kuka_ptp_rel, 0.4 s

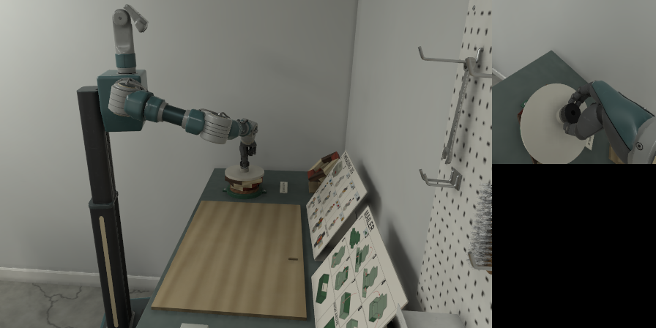R joints 75 19 -96 82 91 -42 -25, 525 124 1008, 0 0 -100, 13 99 0, 37, tips 14 18 124, 24 69 126, 6 70 125, -10 41 58, -21 40 52. Torso joints 871. Base. Camera 321 -1610 1648, 11 93 -35, 99 -12 0

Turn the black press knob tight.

PTP_REL {A1 -0.30, A2 0.89, A3 -1.73, A4 10.00, A5 -36.03, A6 -3.91, A7 56.24}
GRIP(22.4)
SET_ring({ring_x -0.4, ring_y 0.9, ring_z -1.2})
SET_little({little_x -0.3, little_y 1.0, little_z -1.0})
